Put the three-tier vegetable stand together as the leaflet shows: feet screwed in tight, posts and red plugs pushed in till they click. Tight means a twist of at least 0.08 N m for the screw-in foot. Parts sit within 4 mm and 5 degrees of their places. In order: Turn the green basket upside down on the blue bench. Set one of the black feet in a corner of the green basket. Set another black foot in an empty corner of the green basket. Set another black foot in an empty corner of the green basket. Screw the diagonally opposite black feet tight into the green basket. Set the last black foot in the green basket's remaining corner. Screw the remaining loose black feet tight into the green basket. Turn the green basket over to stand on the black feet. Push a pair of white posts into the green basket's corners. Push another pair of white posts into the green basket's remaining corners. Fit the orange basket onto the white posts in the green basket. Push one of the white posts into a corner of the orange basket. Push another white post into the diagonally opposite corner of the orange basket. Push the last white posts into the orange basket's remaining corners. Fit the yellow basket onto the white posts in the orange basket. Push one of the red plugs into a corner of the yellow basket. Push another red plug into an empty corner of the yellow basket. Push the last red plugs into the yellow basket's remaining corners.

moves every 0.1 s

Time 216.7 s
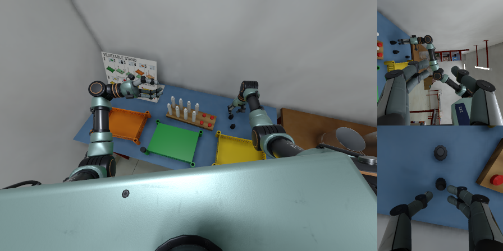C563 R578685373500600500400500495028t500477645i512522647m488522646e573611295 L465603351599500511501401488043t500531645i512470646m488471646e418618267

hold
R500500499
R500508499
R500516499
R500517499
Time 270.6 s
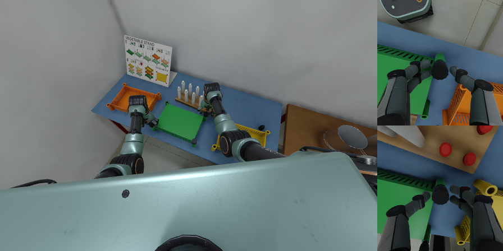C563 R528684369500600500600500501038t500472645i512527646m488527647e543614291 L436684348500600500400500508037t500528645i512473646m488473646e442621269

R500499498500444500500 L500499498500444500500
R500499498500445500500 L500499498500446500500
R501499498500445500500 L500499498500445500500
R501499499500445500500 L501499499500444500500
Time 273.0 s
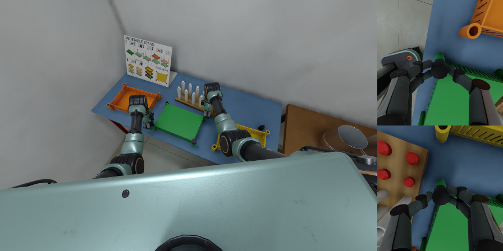C563 R529684369500600500491500400026t500478645i512520646m488521646e543614291 L437684349500600500518500598027t500523646i512478647m488479647e443620269

Rt500509497i500494498 Lt500489497i500509498m500508498
Rt500509497i500493499m500492498 Lt500488496i500509497m500509498
Li500509497
R500498499501512500500i500494499 L500499499501512500500
R501499499501534500500 L501499499501534500500
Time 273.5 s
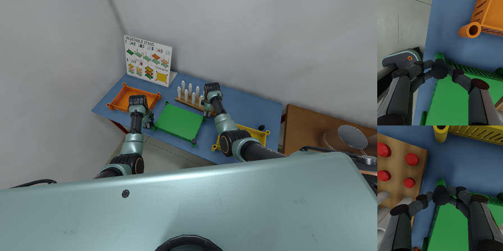C563 R529684369500600500488500401024t500479644i512519646m488520646e543614291 L437684349500600500520500598024t500521645i512480647m488481646e443621269

R501499499500549500500 L501499499500549500500
R501499499500554500500 L501499499500554500500
R501499499500554500500 L501499499500554500500
R501499498500554500500 L501499498500554500500
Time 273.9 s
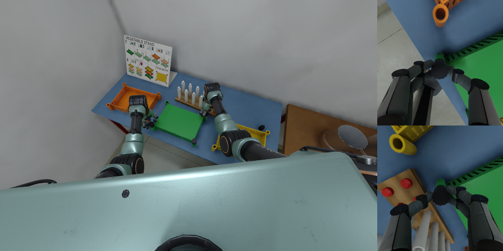C563 R529684369500600500420500440024t500479644i512519646m488520646e543614291 L437684349500600500585500553024t500521645i512480647m488481647e443621269

R501499498500555500500 L500499498500556500500
R500499498501555500500 L500499498500555500500
R500499498500555500500 L500499498500555500500
R500499498500556500500 L500499498500555500500
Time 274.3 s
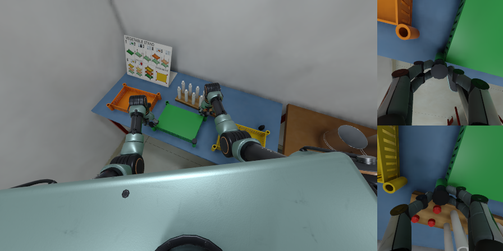C563 R529684369500600500402500518024t500479644i512519646m488520646e543614291 L437684348500600500596500473024t500521645i512480647m488481647e443621269

R500499498500556500500 L500499498500555500500
R500499498500555500500 L500499498500555499500
R500499498500554500500 L500499498500555499500
R500499498500555500500 L499499499500555500500
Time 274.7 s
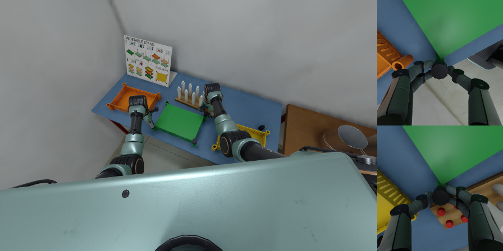C563 R529684368500600500447500585024t500479644i512519646m488520646e543614291 L437684348501600499545499411024t500521645i512480647m488481647e443621268

R499499498500554500500 L499499499500554500500
R499499499500555500500 L499499499500555500500
R499499499500554500500 L499499499500555500500
R499499499500555500500 L499499499500555500500
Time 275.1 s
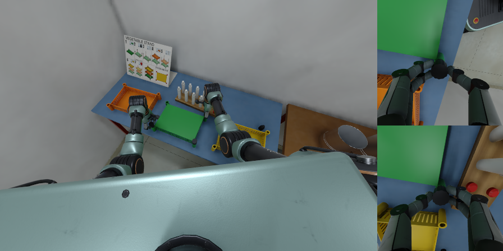C563 R529685368500600500526500596024t500479644i512519646m488520646e543614291 L436684348500600499465499406024t500521645i512480647m488481647e442621269

R499499499500554500500 L499499499500554500500
R500499499500554500500 L499499500500554500500
R500499500500555500500 L499499500500555500500
R500499500500554500500 L500499500500554500500
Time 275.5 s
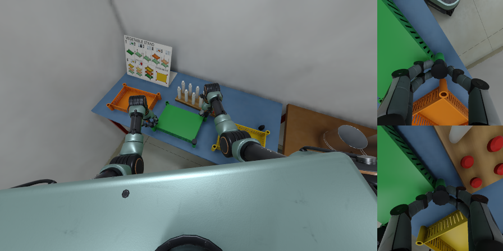C563 R528685368500600500588500547024t500479645i512519646m488520646e543614291 L436685348500600500408500461024t500521645i512480647m488481647e442621269

R500499500500555500500 L500499500500555500500
R500499500500555500500 L500499500500554500500
R500499500500555500500 L500499500500555500500
R500499500500555500500 L500499500500555500500
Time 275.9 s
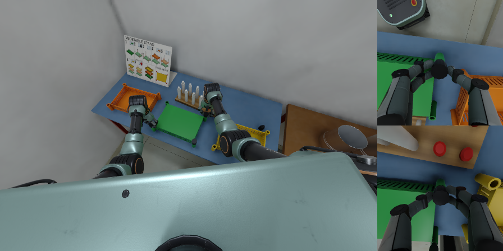C563 R528685369500600500597500476024t500479645i512519646m488520646e543614291 L436685348500600500405500532024t500521645i512480647m488481647e442620269

R501499500500554500500 L501499500500554500500
R501499500500554500500 L501499499500554500500
R501499499500542500500t500504499i500497499m500496499 L501499499500542500500t500494498i500504499m500504499
R501499499501521500500t500499500i500499500m500499500 L501499499501521500500t500499500i500501500m500501500
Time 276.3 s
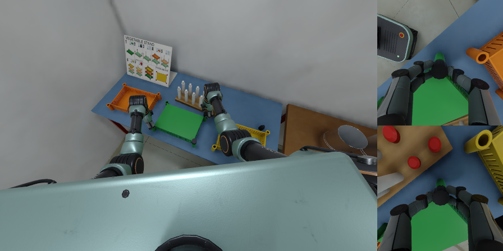C563 R528685369500600500546500411024t500479645i512519646m488520646e543614292 L436685349500600500461500592024t500521645i512480647m488481647e442620269

Rt500499500i500502500m500502500 Lt500502500i500499500m500498500
Rt500498500i500503500m500503500 Lt500503500i500497500m500497500
R500499499t500497500i500504500m500504500 L500499499t500503500i500496500m500496500
Rt500497500i500504500m500504500 Lt500505500i500494500m500494500
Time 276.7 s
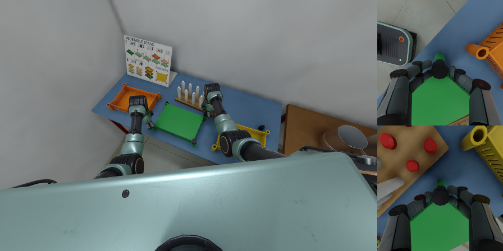C563 R529685369500600501542501409029t500476645i512522646m488523647e543614291 L436685349500600501466499594030t500524646i512477647m488478647e443621269

Ri500504500m500504500 Lt500504500i500496500
Rt500498500i500504500
hold
hold
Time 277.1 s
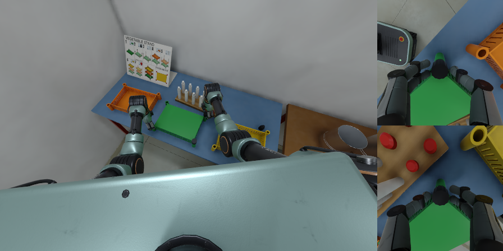C563 R529685369500600501542501409036t500473645i512526646m488527647e543614291 L436685349500600501466499594038t500528646i512473647m488473647e442621269

R500499499500488500500t500499500 L500499499500488500500
R500499499500466500500 L500499499500466500500
R499498499500451500500 L499499499500451500500
R499499498500447500500 L499499498500447500500
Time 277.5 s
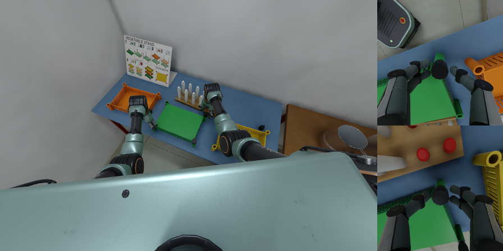C563 R528685369500600500582500443037t500472645i512527646m488527647e543614291 L436685349500600500423499563038t500528646i512473647m488473647e442621269

R500499498500445500500 L500499498500446500500
R500499498500445500500 L500499498500445500500
R500499498500445500500 L500499498500445500500
R500499498500446500500 L500499498500446500500
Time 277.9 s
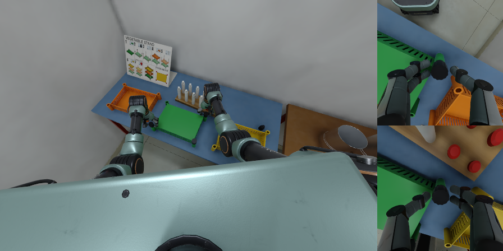C563 R528685369500600500598500522037t500472645i512527646m488527647e543614291 L436685348499600500401499487038t500528646i512473647m488473647e442621269

R501499498500445500500 L500499498500445500500
R501498498500445500500 L501499499500445500500
R501499498500445500500 L501499499500444500500
R501499498500446500500 L501499499501445500500
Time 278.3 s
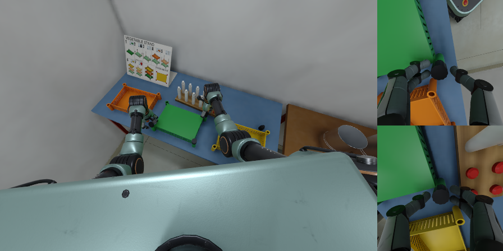C563 R528685368500600500551500586037t500472645i512527646m488527647e543614291 L436685348500600499443499418038t500528646i512473647m488473647e442621269

R501499499500446500500 L501499498501446500500
R501499499500444500500 L501499498500445500500
R501499499500446500500 L501498499500447500500
R501499499500445500500 L501499500500445500500
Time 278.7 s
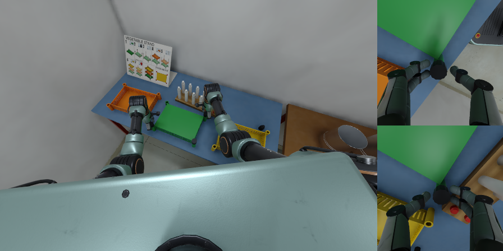C563 R529685368500600500481500598037t500472645i512527646m488527647e543614291 L436685348500600499510499401038t500528646i512473647m488473647e443621269

R501499499500445500500 L501499499500445500500
R501499499500446500500 L501499499500446500500
R501498500500446500500 L501499500501446500500
R501498500500446500500 L501499500501446500500
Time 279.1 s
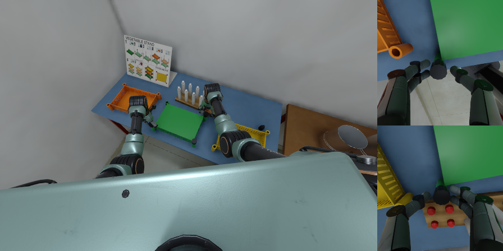C563 R529685368500600500415500552037t500472645i512527646m488527647e543614291 L437685348500600500580500440038t500528646i512473647m488473647e443621269

R501499500500446500500 L500499499500445500500
R500499500500445500500 L500499500500445500500
R500499500500445500500 L500499500500445500500
R500499500500444500500 L500499500500444500500
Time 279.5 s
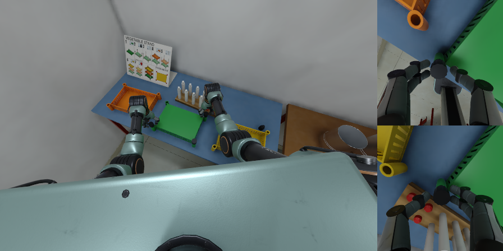C563 R529685369500600500407500464037t500472645i512527646m488527647e543614291 L437685348501600500596499528038t500528646i512473647m488473647e443621269

R500499500500445500500 L500499500500445500500
R500499499500445500500 L499498500500445500500
R499499499500445500500t500507500i500493500m500492500 L499499499500445500500t500491500i500509500m500509500
R499499499500446500500t500511500i500489500m500489500 L499499499500446500500t500497499i500502499m500502499
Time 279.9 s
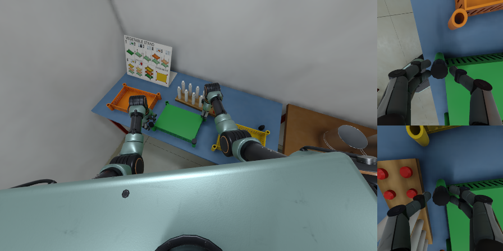C563 R529685369500600500463500407031t500476645i512524646m488523647e543614291 L437685349500600500545500589031t500524646i512476647m488477647e442621269

R499498499500457500500t500501500i500499500m500499500 L500499499500457500500t500494498i500505499m500505499
R500499499500479500500t500503499i500498499m500497499 L500499499500480500500t500494500i500505500m500505500
Rt500507497i500496498m500494497 L500499499500495500500t500499500i500504500m500504500
Rt500510497i500493498m500492497 L500499499t500502500i500499500m500504500
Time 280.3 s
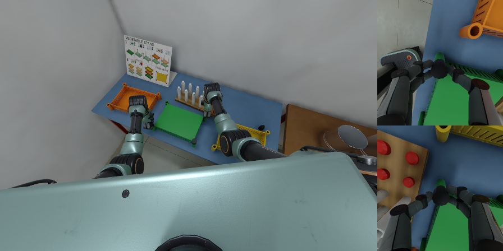C563 R529685369500600500491500400025t500479645i512520646m488521646e543614292 L436685349500600500518500598026t500523646i512479647m488480647e442621269

Rt500509497i500493498m500491497 Lt500497499i500502499m500502499
R500498499501512500500t500514495i500490497m500487496 L500499499500512500500t500489497i500507498m500506498
R501498499501533500500t500519493i500487496m500484495 L501499499500533500500t500482494i500513496m500510496
R501499499500548500500t500513496i500492498m500488497 L501499499500548500500t500485495
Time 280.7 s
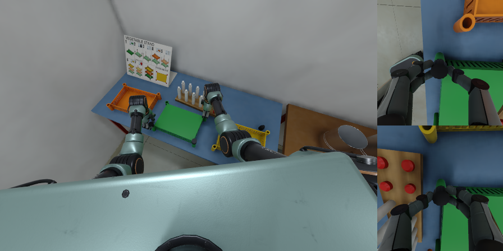C563 R529685369500600500460501408023t500480645i512519645m488521646e543614291 L437685349500600500548500588023t500520645i512479646m488481646e442620269

R501499499500553500500t500514495i500491497m500487496 L501499499501553500500t500485494m500511496
R501498498500553500500t500515494i500489496m500485495 L501499498501553500500t500483493i500514495m500512496
R501499498500553500500t500518493i500487496m500484495 L501499498500553500500t500481492i500516494m500514495
R501499498500553500500t500519492m500483494 L500499498500553500500i500517494
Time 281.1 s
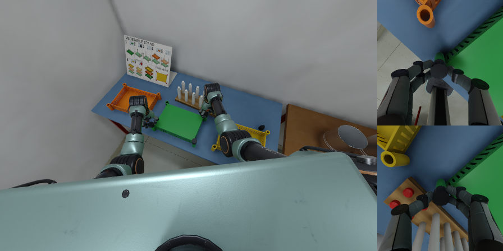C563 R529685369500600500411500455023t500480645i512519645m488521646e543614291 L437685348500600500593500537023t500520645i512479646m488481646e443621269

R500499498500553500500 L500499498500553500500t500481492
R500499498500553500500i500487495 L500499498500552500500
R500499498500554500500 L500499498500554500500
R500499498500553500500 L500499498500553500500
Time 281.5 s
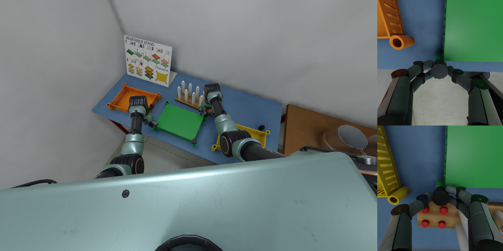C563 R529685368500600500409500542023t500480645i512519645m488521646e543614291 L437685348500600500587500450022t500520645i512479646m488481646e443621269

R500498498500553500500 L500499498500553500500
R500498498500553500500 L500499499500554500500
R500499499500553500500 L499499499500553500500
R499499499500553500500 L499499499500553500500
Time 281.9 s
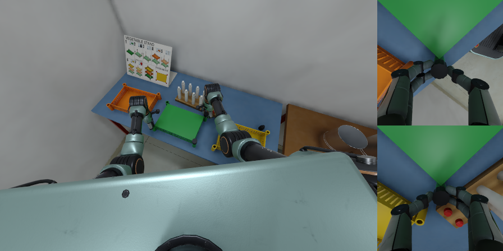C563 R529685368500600499467501594023t500480645i512518645m488521646e543614291 L437685348500600500525500403022t500520645i512479646m488481646e443621269

R499498499500552499500 L499499499500552500500
R499499499500553500500 L499499499500553500500
R500499499500553500500 L499499499500553500500
R500498499500553500500 L499499499500553500500
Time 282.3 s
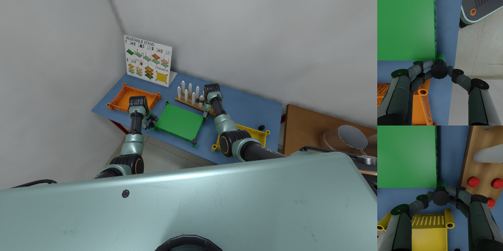C563 R529685368500600499544501590023t500480645i512518645m488520646e543614291 L436685348500600500448500414022t500520645i512479646m488481646e442621268

R500498499500554500500 L499499499500554500500
R500499500500554500500 L499499499500554500500
R500499500500553500500 L500499499500552500500
R500498500500553500500 L500499500500553500500
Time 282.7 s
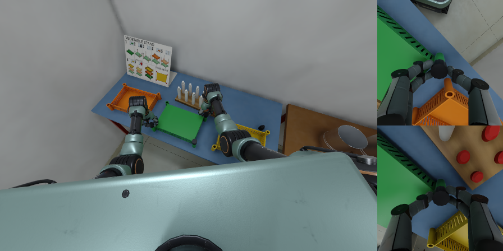C563 R528685369499600499595501530022t500480645i512518645m488520646e543614291 L436685348500600500403500478022t500520645i512479646m488481646e442621268

R500499499500552500500 L500499500500552500500
R500499500500553500500 L500499500500553500500
R500499500500553500500t500513495i500492497m500488496 L500499499500553501500
R500498500500542500500t500514494i500491497m500487496 L500499499500542501500
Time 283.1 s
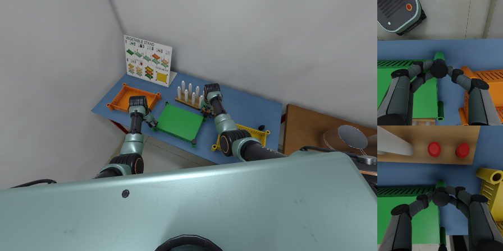C563 R528685369499600500590501456022t500480645i512517645m488521646e543614291 L436685349499600500414499551021t500520645i512479646m488483645e442620269

R501498499500520499500t500517493i500491497m500484495 L501499499500521500500
Rt500519492i500491497m500481493 Lt500481492i500518494m500509497
R500499499500501500500
Ri500491497m500480493
Rm500479493
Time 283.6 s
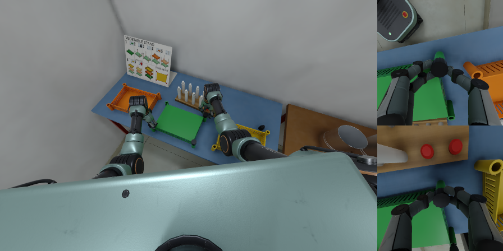C563 R528685369500600499585500447021t500480645i512515645m488522647e543614292 L436685349500600500420500560021t500520645i512478646m488485645e442620269

Rt500510497i500496499m500489497 Lt500490496i500510497m500504498
Rt500501500i500501500m500500501 Lt500499500i500501500m500501500
Rt500499500i500502500m500501500 Lt500501500i500499500m500498500
Rt500498500i500503500m500503500 Lt500503500i500498500m500497500
Rt500497499i500504499m500503499 Lt500504500i500497500m500496500
Rt500492500i500510501m500507500 Lt500508500i500492500m500489500
Rt500492500i500510501 Lt500508500i500493500m500488501
